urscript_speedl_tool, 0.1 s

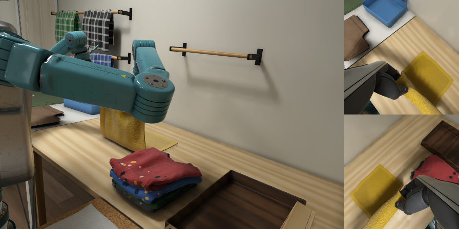R -114 222 890, -50 62 60, 61 75 -26, 0, tips 15 41 123, 21 55 125, 4 54 123. L -299 211 1039, 69 63 -36, 39 -74 -54, 0, tips 16 -42 123, 21 -56 125, 4 -55 123. Base. Camera 462, 2 28 96, 100 -8 0

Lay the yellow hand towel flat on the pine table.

speedl(in_tool([-0.021, 0.015, 0.000, 0.07, -0.05, 0.03]), a=5) # right
rq_move(255) # right
set_thumb([0.000, 0.000, 0.000]) # right
set_index([0.000, 0.000, 0.000]) # right
set_middle([0.000, 0.000, 0.000]) # right
speedl(in_tool([-0.019, -0.010, 0.006, 0.00, 0.00, 0.00]), a=5) # left
rq_move(255) # left
set_thumb([0.000, 0.000, 0.000]) # left
set_index([0.000, 0.000, 0.000]) # left
set_middle([0.000, 0.000, 0.000]) # left
set_base([0.000, 0.000, 0.00])
